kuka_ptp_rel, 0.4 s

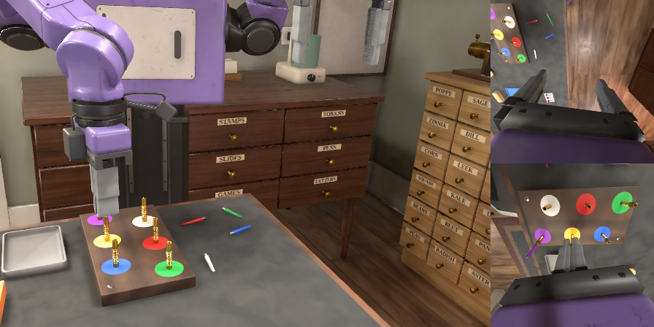R joints 128 9 38 87 -22 -68 133, 536 -76 876, 0 1 -100, 94 34 0, 4. L joints 155 6 8 76 20 -96 36, 550 238 1091, 0 0 -100, 0 100 0, 94. Torso joints 664. Camera 1166 -35 1179, -91 23 -36, 22 97 5

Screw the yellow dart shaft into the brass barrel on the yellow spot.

R: PTP_REL {A1 0.03, A2 -0.30, A3 -0.04, A4 -0.33, A5 0.33, A6 -0.51, A7 0.35}
R: GRIP(24.1)
L: PTP_REL {A1 -1.17, A2 -1.27, A3 0.54, A4 0.82, A5 -0.32, A6 2.64, A7 0.38}
L: GRIP(80.0)
